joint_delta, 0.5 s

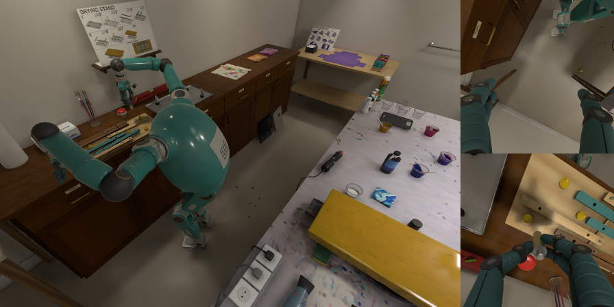R joints 118 86 -68 110 112 -102 -35, 442 -267 295, 0 0 -100, 0 100 0, 9, tips 0 -13 144, 12 13 146, -12 12 145. L joints 97 132 -46 122 -53 104 -155, 276 424 343, 1 0 -100, -100 0 -1, 126, tips 0 75 145, 12 -74 146, -12 -74 147. Torso joints 409. Base. Camera -396 893 1007, 11 -73 -67, -99 -16 0

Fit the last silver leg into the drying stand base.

R433701525526509491320491t500519491i500484493m500485493 L500500500500499500500500i500500500 B500500500
